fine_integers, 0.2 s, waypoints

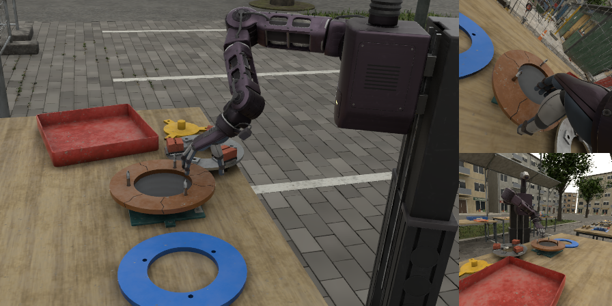R 422 49 99, 1 0 -100, 98 20 1, 72, tips 12 -3 105, 18 82 105, 3 81 105, -11 82 102, -23 82 89. Base. Camera 200 1103 651, 14 -90 -42, -98 -17 4
42241,4856,9877,19746,24272,104,7175,1243,-289,10457,1811,8166,10538,305,8127,10527,-1064,8231,10247,-2288,8229,8862,0,0,0

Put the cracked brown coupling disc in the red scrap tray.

42285,4872,7039,19745,24291,225,7172,1247,-289,10459,1807,8182,10535,309,8143,10527,-1063,8271,10243,-2290,8231,8860,-25,6,-1
